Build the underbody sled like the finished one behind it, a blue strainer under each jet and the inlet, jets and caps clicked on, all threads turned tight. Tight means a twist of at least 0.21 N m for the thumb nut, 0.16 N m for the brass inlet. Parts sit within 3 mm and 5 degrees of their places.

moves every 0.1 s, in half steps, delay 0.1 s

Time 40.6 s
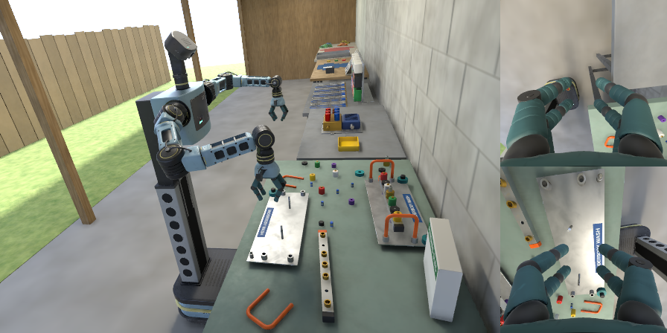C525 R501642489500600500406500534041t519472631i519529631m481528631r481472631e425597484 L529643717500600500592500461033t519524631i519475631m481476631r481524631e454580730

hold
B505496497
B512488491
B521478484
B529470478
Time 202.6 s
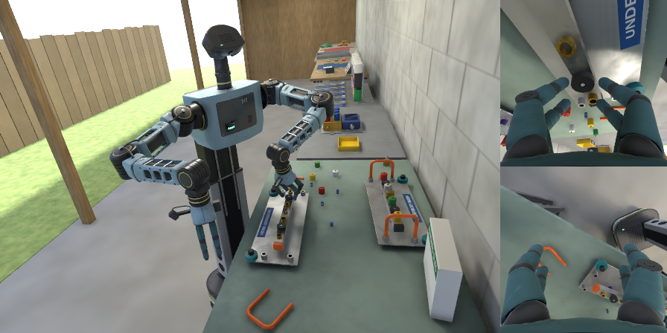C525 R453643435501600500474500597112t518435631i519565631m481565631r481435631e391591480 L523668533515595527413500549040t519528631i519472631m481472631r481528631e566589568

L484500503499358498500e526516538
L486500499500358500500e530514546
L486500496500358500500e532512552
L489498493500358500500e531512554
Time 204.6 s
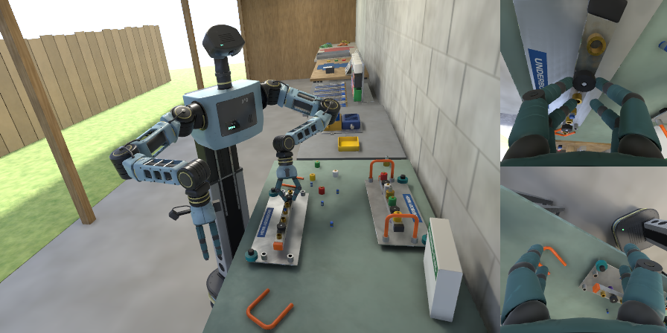C525 R453643435501600500474500597112t518435631i519565631m481565631r481435631e391591480 L521668525500595469600500500027t518522631i519479632m481482631r481518631e577604594

Lt500482492i500528487m500524488r500476488
Li500526488m500518491r500482491
L498498504500504500500t500477491i500531484m500516491r500484491
L497498505500526500500t500476490i500533482m500518490r500482490
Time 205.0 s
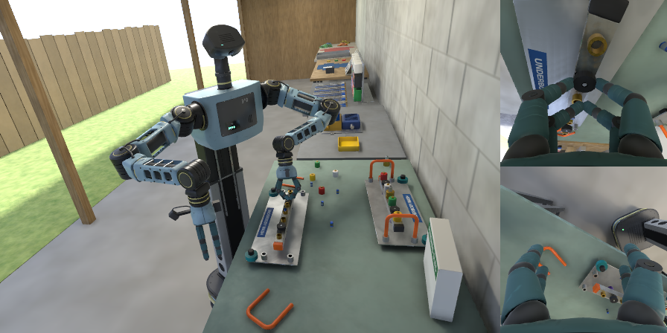C525 R453643435501600500474500597112t518435631i519565631m481565631r481435631e391591480 L521668525500595469600500500024t518521630i519481630m481494625r481506625e577604594

L494500505500554500500i500534482
L489500506500590500500e514468507
L486500509500618500500e514460501
L487498513500634500500e511456491
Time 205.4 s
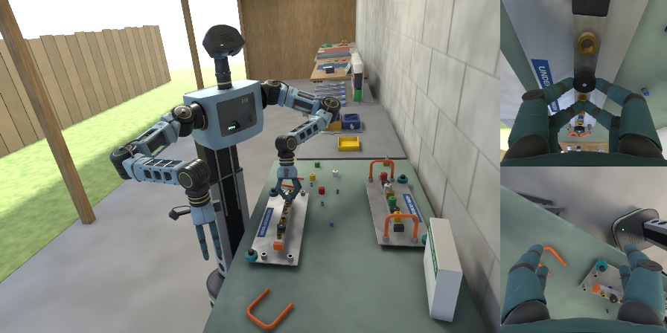C525 R453643435501600500474500597112t518435631i519565631m481565631r481435631e391591480 L520669525492595470596500474023t518521630i519482630m481495625r481505626e578602595

L489498514500640500500
L491498515500640500500
L494498518498642501500
L497498518498642501500
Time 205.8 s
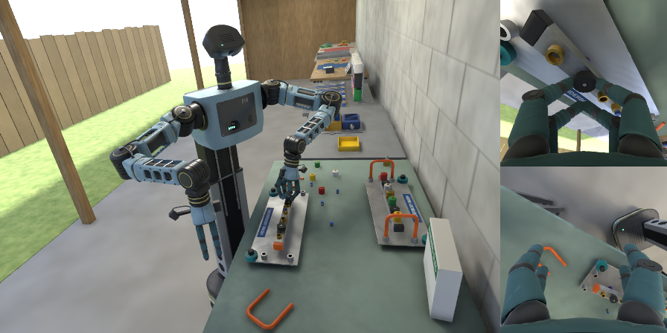C525 R453643435501600500474500597112t518435631i519565631m481565631r481435631e391591480 L517669527473595486547500412023t518521630i519481630m481495626r481505626e579595592

L500498518498642501500
L503498516498642501500
L505498516498642501500
L509498514498642501500
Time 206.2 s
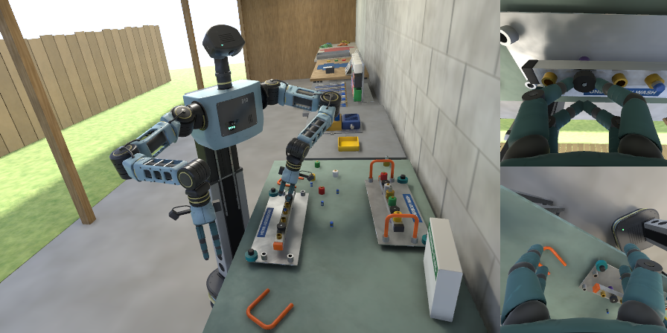C525 R453643435501600500474500597112t518435631i519565631m481565631r481435631e391591480 L517669531471595511466500406023t518520630i519481631m481495626r481505626e576594584

L510498512499644498500e466484440
L512498508499644498500e465478441
L514498507499644498500
L514498504500642500500
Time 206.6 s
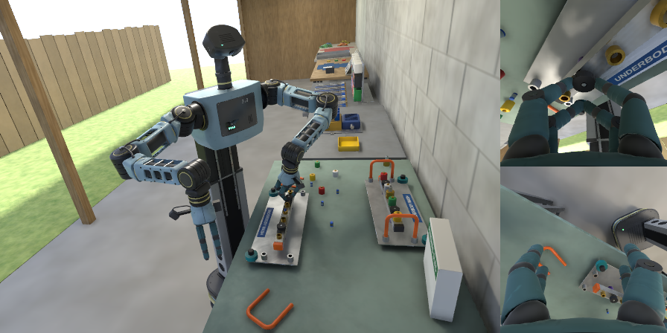C525 R453643435500600500474500597112t518435631i519565631m481565631r481435631e391591480 L520668533489595529407500464023t518520630i519481631m481495626r481505626e571592575

L514498501498642501500
L513498497498642501500t500478491i500536480m500518489r500482489
L511498494498640501500
L508498494500622500500
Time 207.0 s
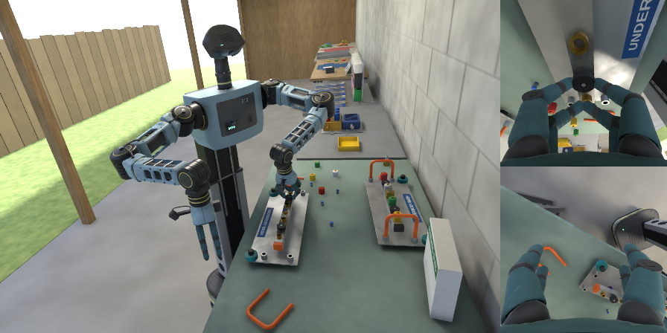C525 R453643435501600500474500597112t518435631i519565631m481565631r481435631e391591480 L523669533514595528411500545023t518520630i519480631m481495626r481505626e566588568

L505498493500598500500
L500498497500562500500
hold
hold
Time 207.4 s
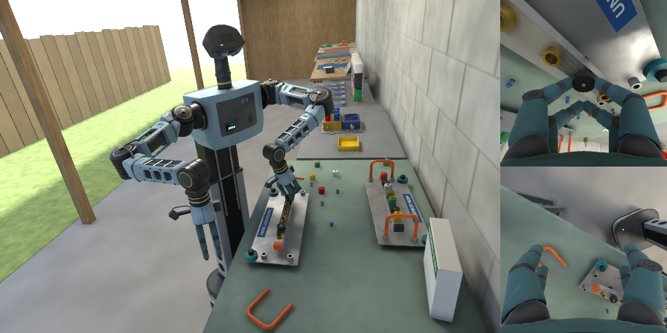C525 R453643435501600500474500597112t518435631i519565631m481565631r481435631e391591480 L525668531528595515453500588023t519520630i519480631m481495626r481505626e565585566

hold
hold
L498498501498516501500
L500498500498532501500
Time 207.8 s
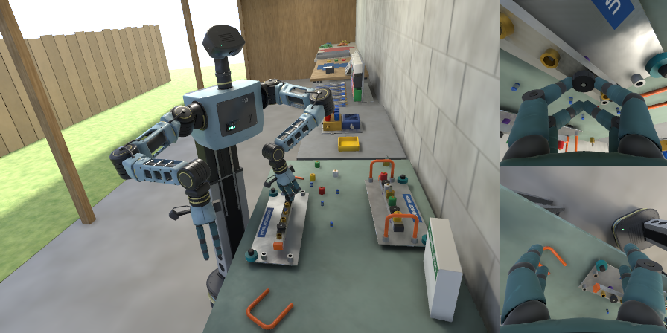C525 R453643435501600500474500597112t518435631i519565631m481565631r481435631e391591480 L525668531528595514457500590023t519519630i519480631m481495626r481505626e564585566

L499498498498552501500
L499498496498564501500
L499498496498564501500
L497498497500554500500
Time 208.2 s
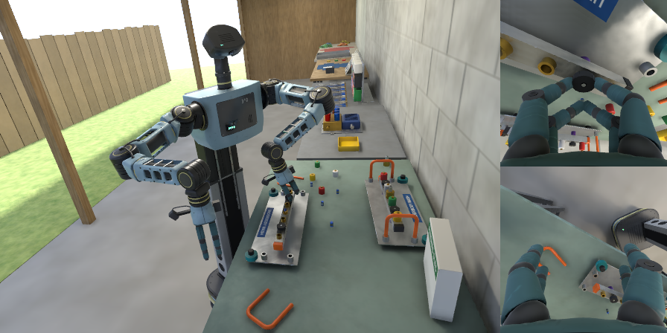C525 R453643435501600500474500597112t518435631i519565631m481565631r481435631e391591480 L525668530531595505485500599023t519519630i519480631m481495626r481505626e565583566

L497498500500534500500
L498498501500518500500
hold
hold
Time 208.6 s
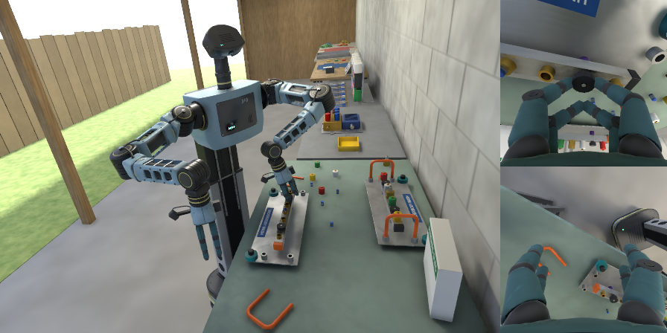C525 R453643435501600500474500597112t518435631i519565631m481565631r481435631e391591480 L525668529531595499504500600023t519519630i519480631m481495626r481505626e565581566

hold
Lt499489496i501520492m500509495r500491495
Lt500501500i500501500m500499500r500499500
Lt500502500i500498500m500498500r500502500
Lt500504500i500496500m500497500r500504500
Lt500508500i500493499m500488502r500513502
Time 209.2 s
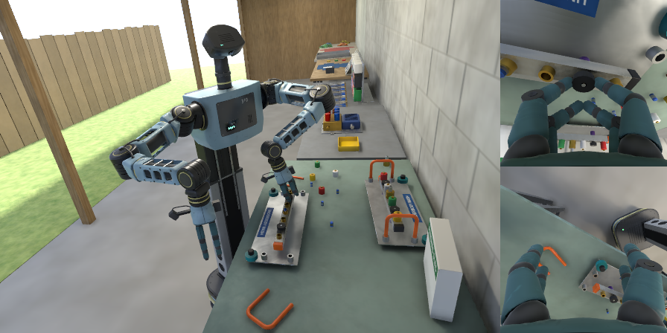C525 R453643435501600500474500597112t518435631i519565631m481565631r481435631e391591480 L525668529531595499504500600027t519521630i519478632m481492626r481506626e565581566

L500498503t499508501m500485504r500516504
L500486503t499503501i500496500m500485504r500515504
L504468505498498501500t499495501i500505500m500497503r500503503
L520444515495486504500t500490501i500505501
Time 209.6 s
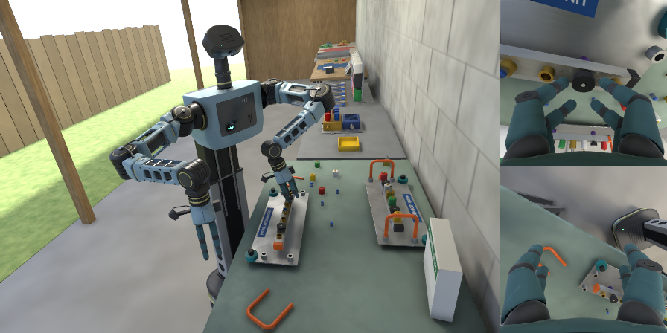C525 R453643435501600500474500597112t518435631i519565631m481565631r481435631e391591480 L525668529531595499505500600041t519529631i519472631m481479629r481521629e565581567

L541432528491468508500t500495500i500505500
L576452549485440513500t500496500i500505500
L606486566478418518500t500496499i500506499m500505499r500495499
L624516579478402521500t500490497i500514496m500513496r500486496
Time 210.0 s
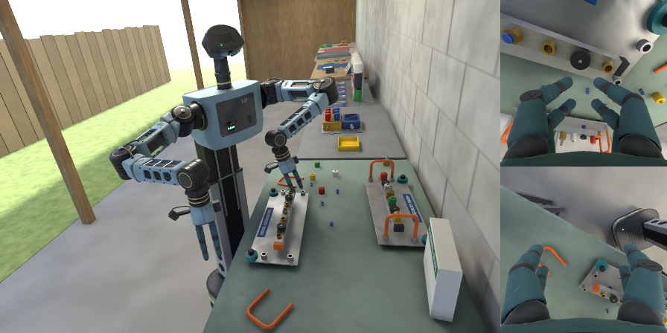C525 R453643435501600500474500597112t518435631i519565631m481565631r481435631e391591480 L531658533528596498488505599027t519521631i519478631m481480631r481520631e573575576

L630528583479396522500t500499500i500501500m500499500r500501500
L628530584484396521500i500498501m500496501r500504501
L627530582488396520500
L623528578491400520500m500497501
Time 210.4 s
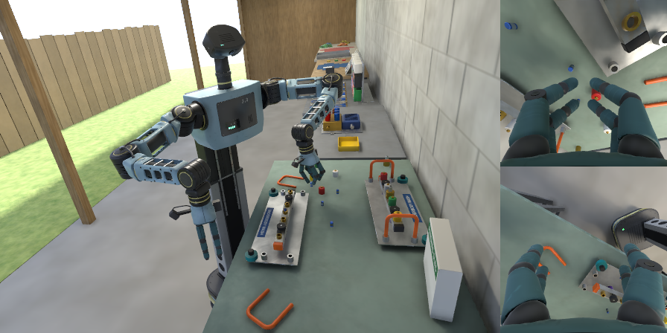C525 R453643435501600500474500597112t518435631i519565631m481565631r481435631e391591480 L553662546515599499434511574017t519517631i519483630m481484630r481516630e584578605

L613526573494408518500t500501500e491508613
L596526561497422515500
L575524547499438511500
L548524530499460506500
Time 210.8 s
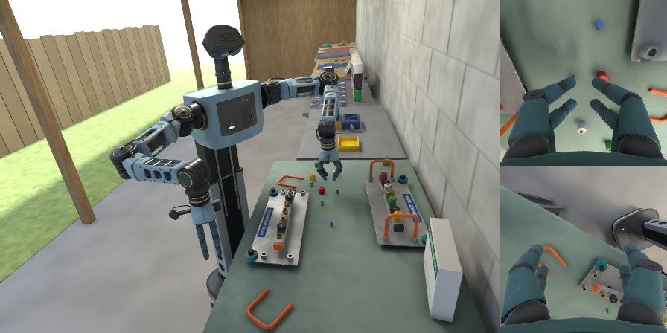C525 R453643435501600500474500597112t518435631i519565631m481565631r481435631e391591480 L572667558503600500404503526021t519519631i519481631m481481631r481518631e583580627

L524524517
L507520505500494500500
L500514503
L498508501
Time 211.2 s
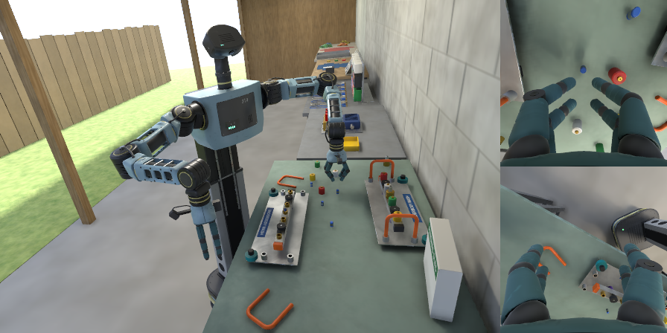C525 R453643435501600500474500597112t518435631i519565631m481565631r481435631e391591480 L579671562500600500400500509021t519519631i519481631m481481631r481518631e583582631

L498504501
L498502501
hold
hold
